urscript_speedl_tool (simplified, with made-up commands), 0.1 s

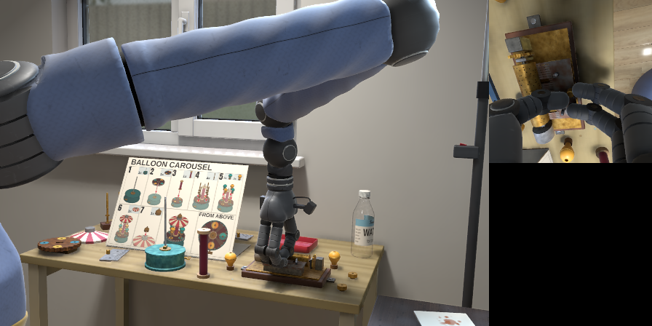R 90 403 1251, 3 100 7, -53 7 -85, 0, tips 0 -14 158, 15 11 160, -15 6 157. Camera 446, 0 14 99, 100 -2 0

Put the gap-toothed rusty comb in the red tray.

speedl(in_tool([0.000, 0.000, 0.000, 0.00, 0.00, 0.00]), a=5)
rq_move(255)
set_thumb([0.000, 0.000, 0.000])
set_index([0.000, 0.000, 0.000])
set_middle([0.000, 0.000, 0.000])
